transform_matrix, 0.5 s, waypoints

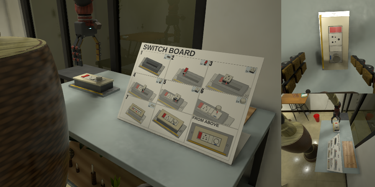R 651 189 152, 1 0 -100, 98 -18 1, 110. Base. Camera -180 -470 399, 84 40 -37, 42 -91 0
matrix: 0.181 0.983 0.007 0.651 0.983 -0.181 0.003 0.189 0.005 0.006 -1.000 0.152; gripper: 0.110
base: 0.000 0.000 0.000

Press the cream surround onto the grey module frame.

matrix: 0.182 0.983 -0.001 0.644 0.983 -0.182 0.001 0.188 0.001 -0.001 -1.000 0.174
